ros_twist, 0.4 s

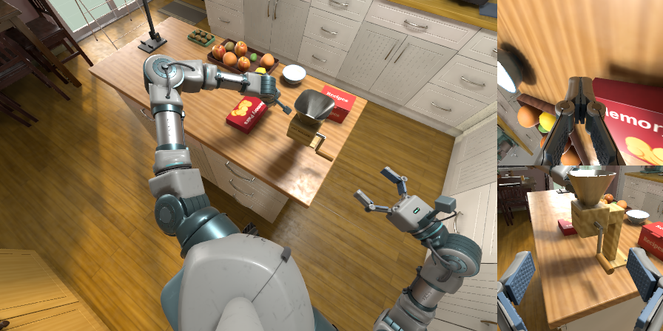R 424 -51 732, 18 98 -7, 98 -18 3, 96. L 603 409 554, 54 17 -82, -84 12 -53, 0. Base. Head 44 63. Camera 68 45 1200, 32 31 -90, 70 -72 0

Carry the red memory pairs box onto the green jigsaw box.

right_twist: {linear: {x: 0.000, y: 0.000, z: 0.000}, angular: {x: 0.00, y: 0.00, z: 0.00}}
right_gripper: {position: 0.096}
left_twist: {linear: {x: 0.003, y: 0.065, z: -0.066}, angular: {x: -0.36, y: -0.10, z: 0.59}}
left_gripper: {position: 0.000}
cmd_vel: {linear: {x: 0.000, y: 0.000}, angular: {z: 0.000}}
head: {pan: 0.00, tilt: 0.00}
